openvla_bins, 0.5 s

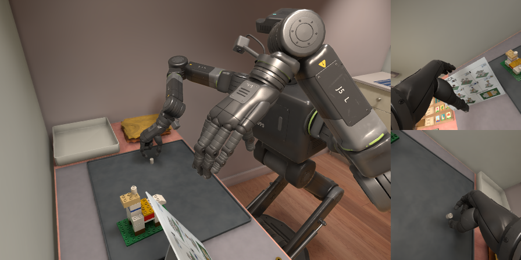R -183 101 1066, -2 87 48, -95 13 -27, 18, tips 15 24 125, 15 70 125, 6 43 75, -10 40 66, -21 39 60. L 55 44 460, -3 87 48, 84 -24 48, 96, tips 15 12 123, 21 -106 124, 4 -106 125, -13 -107 122, -28 -104 102. Base. Camera 656, 2 -88 -48

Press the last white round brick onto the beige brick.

127 140 134 128 128 128 16 128 133 128 128 124 128 128 128 128 128 128 128 128 128 128 128 128 128 128 128 128 255 128 128 128 128 128 128 128 128 128 128 128 128 128 128 128 128 128 128
